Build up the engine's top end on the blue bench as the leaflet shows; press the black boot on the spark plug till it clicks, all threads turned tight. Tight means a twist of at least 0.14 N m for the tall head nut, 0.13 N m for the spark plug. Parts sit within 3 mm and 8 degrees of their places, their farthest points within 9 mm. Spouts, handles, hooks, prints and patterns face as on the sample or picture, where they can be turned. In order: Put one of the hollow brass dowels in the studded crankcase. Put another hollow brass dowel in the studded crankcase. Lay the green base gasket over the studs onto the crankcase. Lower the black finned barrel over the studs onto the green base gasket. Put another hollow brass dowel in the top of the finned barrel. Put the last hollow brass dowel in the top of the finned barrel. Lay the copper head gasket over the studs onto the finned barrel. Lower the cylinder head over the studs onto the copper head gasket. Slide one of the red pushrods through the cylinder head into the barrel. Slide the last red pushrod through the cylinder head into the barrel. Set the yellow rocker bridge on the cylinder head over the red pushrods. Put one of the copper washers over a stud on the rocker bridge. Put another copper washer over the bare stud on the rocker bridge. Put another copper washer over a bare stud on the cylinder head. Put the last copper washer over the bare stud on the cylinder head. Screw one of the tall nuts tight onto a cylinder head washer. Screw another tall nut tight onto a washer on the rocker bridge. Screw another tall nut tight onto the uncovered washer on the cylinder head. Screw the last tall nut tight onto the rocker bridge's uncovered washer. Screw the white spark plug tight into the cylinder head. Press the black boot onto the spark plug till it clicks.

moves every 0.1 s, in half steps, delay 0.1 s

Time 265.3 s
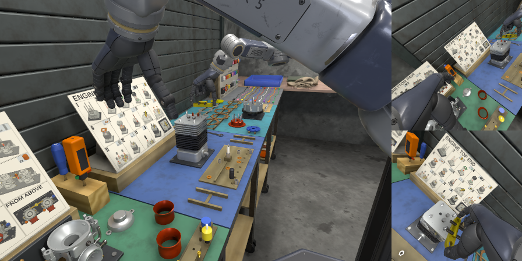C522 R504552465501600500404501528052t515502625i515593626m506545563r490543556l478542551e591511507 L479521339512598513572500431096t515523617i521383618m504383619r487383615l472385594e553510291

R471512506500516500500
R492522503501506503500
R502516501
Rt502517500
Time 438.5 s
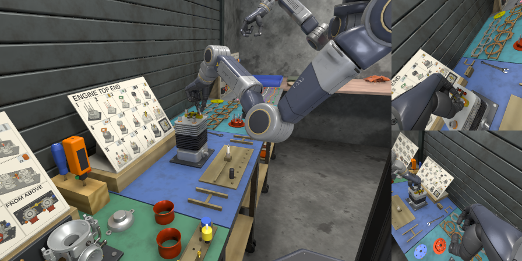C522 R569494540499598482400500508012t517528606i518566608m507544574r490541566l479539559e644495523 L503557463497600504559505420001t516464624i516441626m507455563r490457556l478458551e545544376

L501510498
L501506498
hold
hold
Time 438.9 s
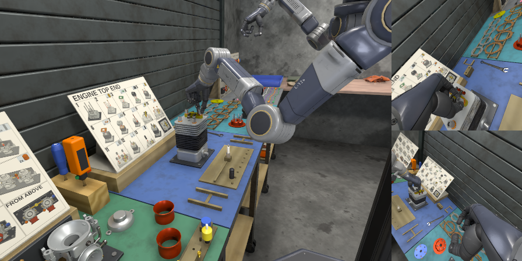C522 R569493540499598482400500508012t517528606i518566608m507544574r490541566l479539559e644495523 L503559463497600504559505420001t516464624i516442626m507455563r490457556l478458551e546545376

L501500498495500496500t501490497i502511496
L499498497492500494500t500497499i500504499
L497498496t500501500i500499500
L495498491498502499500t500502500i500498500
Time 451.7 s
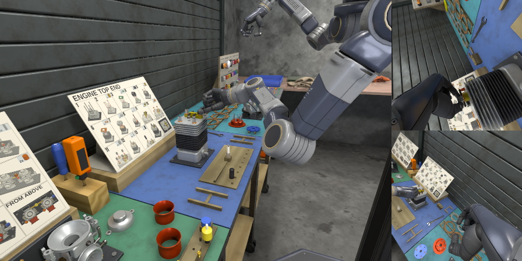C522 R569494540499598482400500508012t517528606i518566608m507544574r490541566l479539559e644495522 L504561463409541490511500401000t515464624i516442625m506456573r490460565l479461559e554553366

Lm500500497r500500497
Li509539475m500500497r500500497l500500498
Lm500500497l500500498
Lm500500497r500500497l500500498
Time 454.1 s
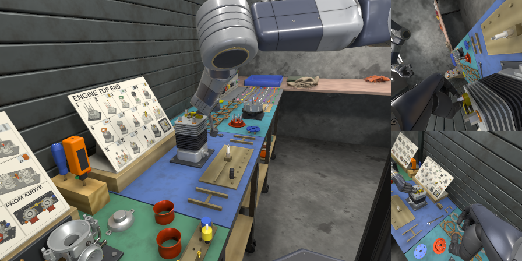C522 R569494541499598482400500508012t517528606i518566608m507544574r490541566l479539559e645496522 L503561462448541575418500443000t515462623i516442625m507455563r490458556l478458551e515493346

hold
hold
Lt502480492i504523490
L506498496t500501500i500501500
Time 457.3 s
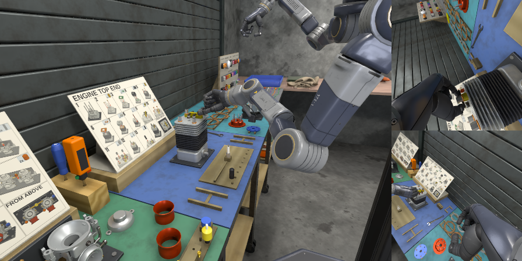C522 R569494540499598482400500508012t517528606i518566608m507544574r490541566l479539559e644495523 L504561463409542499501500400009t515470624i515436625m506457574r490460565l479461559e559556361

L501496503499468502500
L500498500500476500500
L500498500500484500500
hold
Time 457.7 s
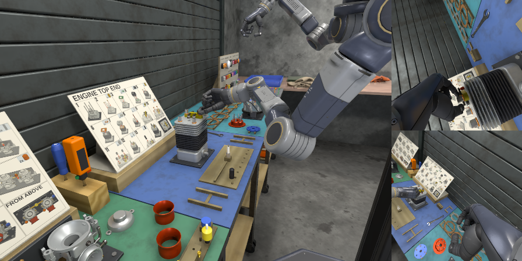C522 R569494540499598482400500508012t517528606i518566608m507544574r490541566l479539559e644495523 L504561463411541480522500403009t515470624i516436625m506457574r490460565l479461559e556553371

hold
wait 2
Lt500496500i500502500
Lt500495500i500504500
Lt500495500
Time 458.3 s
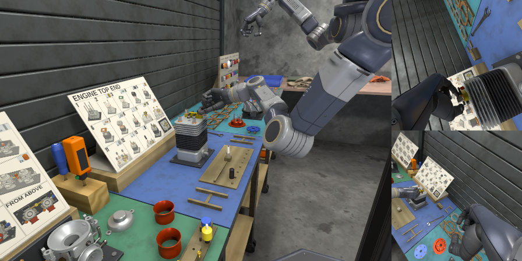C522 R569493540499598482400500508012t517528606i518566608m507544574r490541566l479539559e644495523 L504561463411541478524500403008t515470624i516436625m506457574r490460565l479461559e556552373

Lt500495500i500504500
Lt500495500i500504500
Lt501494498i501506498
Lt503478491i504521491m500500498r500499498l500500498
Lt505464481i507534481m500500497r500500497l501500497
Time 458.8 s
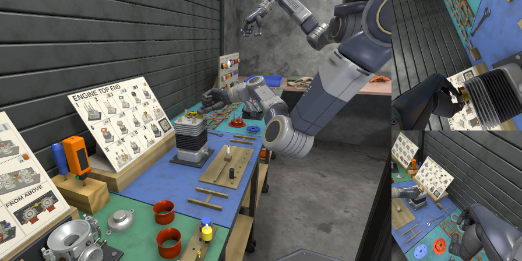C522 R569494540499598482400500508012t517528606i518566608m507544574r490541566l479539559e644495523 L504561463411541478524500403002t515465625i516440626m506457574r490460565l479461559e556552373

Lt506460476i508538476
Lt506460477i508538476m500500497r500500497l501499497
Lm500500497r500500497
Lm500500497l500500498
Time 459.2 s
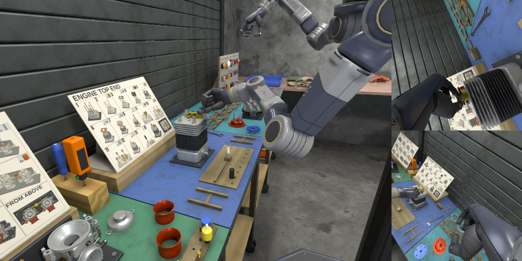C522 R569493540499598482400500508012t517528606i518566608m507544574r490541566l479539559e644495523 L504561463411541478524500403000t515462624i516441625m506457571r491460562l479461556e556552373

Lm500500497r500500497l500500498
hold
L502498496500512500500m500500497r500499497l500499498
L503500495500528500500
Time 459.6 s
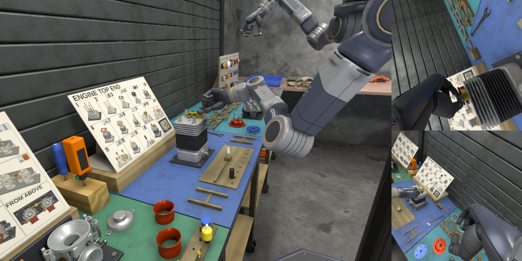C522 R569494540499598482400500508012t517528606i518566608m507544574r490541566l479539559e644495522 L504561463411541478524500403000t515462624i516441625m506456568r491460559l479460554e556552373

L503500493500536500500m500500497r499499498l500499498
L503500493500536500500
L503500493500534500500i509539476m500499497r499499499l500499499
L505498494500534500500e502504454
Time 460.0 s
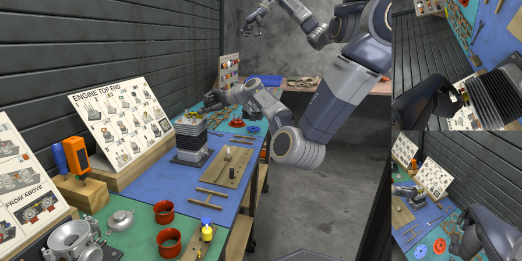C522 R568493540499598482400500508012t517528606i518566608m507544574r490541566l479539559e644495522 L504561463409541499501500400000t515462624i516441625m506456565r490459557l478459552e559556362

L505498494500536500500e492500456
L505498494501536498500r500498499e483496456
L505498494501536498500e468486456
L505496494502536501500e450472452
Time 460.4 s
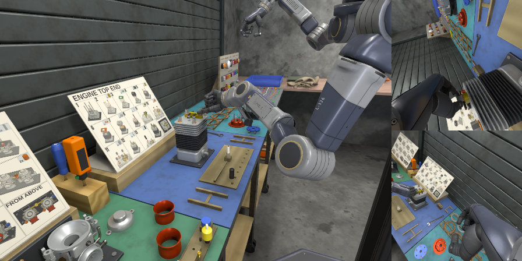C522 R568494540499598482400500508012t517528606i518566608m507544574r490541566l479539559e644495523 L504561463412541523474500403000t515462624i516441625m506455563r490458556l478458551e558556353

L505496494502536501500
L508496493500536500500
L508496493498536499500
L508498493498534499500
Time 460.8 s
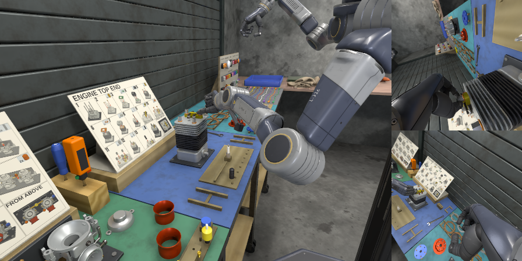C522 R568494540499598482400500508012t517528606i518566608m507544574r490541566l479539559e645495522 L504561462421540546449500414000t515462624i516441625m506455563r490457556l478458551e544547341

L506498492501522498500
hold
L509498495498502499500
hold
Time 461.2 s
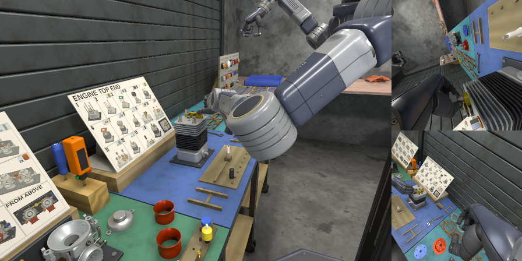C522 R568494540499598482400500508012t517528606i518566608m507544574r490541566l479539559e645495522 L503561462430540558436501423000t515462624i516441625m506455563r490457556l478458551e529530336

Lt504468484i507533482
L508498497t501487495i502514495
Lt500501500i500499500
L506496496t500502500i500498500
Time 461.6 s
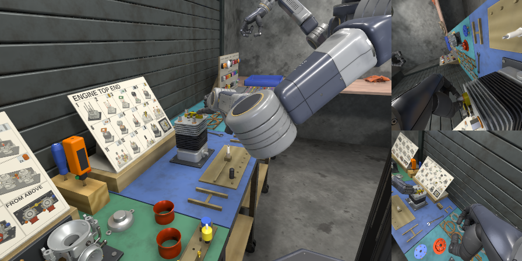C522 R568494540499598482400500508012t517528606i518566608m507544574r490541566l479539559e645495522 L503561462430541558436501423000t515462624i516441625m506455563r490457556l478458551e529529336

L505496498t500503500i499497500
L503498499t500503500i499496500
L500498500t500505500m500500502r500501502l500500502
Lt500505500i500499500m500501507r500502506l500501503
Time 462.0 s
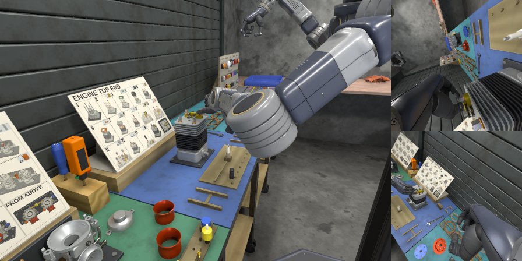C522 R569493540499598482400500508012t517528606i518566608m507544574r490541566l479539559e645495522 L504560462430541558436500423006t515467624i515437625m506455563r490457556l478458551e528529336

Lt500503500m500501505r500502504l500501504
L499500497m500502506r500501507l501502506
Lm500502504r500501505
Lm500501504r500501505
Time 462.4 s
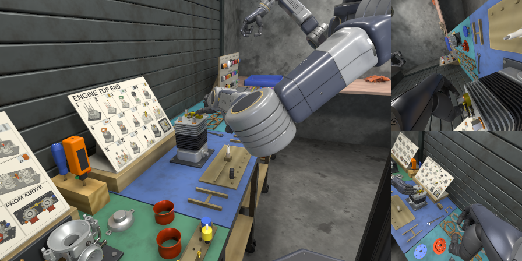C522 R569494540499598482400500508012t517528606i518566608m507544574r490541566l479539559e644495522 L504561462430541558436500423010t515471624i515436625m506457568r490459561l478460555e528528336

Lr500500502
Lm500498503r500500501l500500501
L501494498493496492500t501495499i501505499m500498502
L503490499484492481500t500499500i500501500m500499502
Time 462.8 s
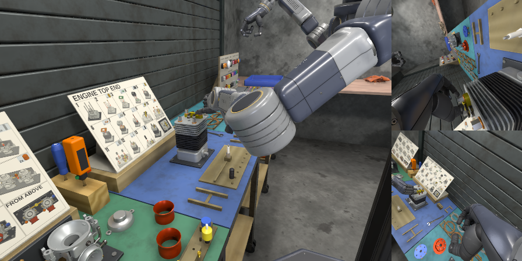C522 R569494540499598482400500508012t517528606i518566608m507544574r490541566l479539559e644495522 L504561462430542558436500423009t515471624i515436625m506457573r490460566l479461559e528528336

L503490499483490476500t501494498i501506498m500499500
L500492500483490476500t500501501i499498501m500500501
L496494503483490476500e482476529
L491494505483490476500i499498501
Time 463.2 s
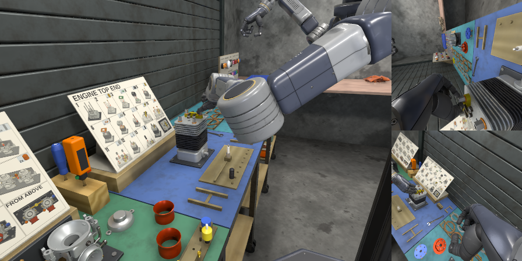C522 R569494540499598482400500508012t517528606i518566608m507544574r490541566l479539559e644495523 L504560463435561546442500418005t515468624i516439625m506456574r490460566l478461559e525524341

L480494499483490476500i500499500
L470494492485490475500
L501494480485490475500
L541494471485490475500
